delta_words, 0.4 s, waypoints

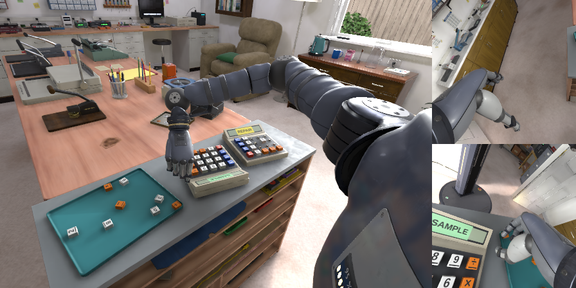R -62 459 522, 0 100 0, 18 0 -98, 14, tips 15 27 124, 15 67 125, 7 43 75, -10 40 66, -21 39 60. L -258 240 -26, 0 100 0, 98 0 -19, 96, tips 15 12 123, 21 -106 124, 4 -106 125, -13 -107 122, -28 -104 102. Base. Camera 534, 3 55 84, 100 -6 0

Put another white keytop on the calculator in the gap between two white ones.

R left 79 down 20 near 83 ccw 26 close 1t500500500i500500500m500500500r500500500l500500500 L right 0 B500500500
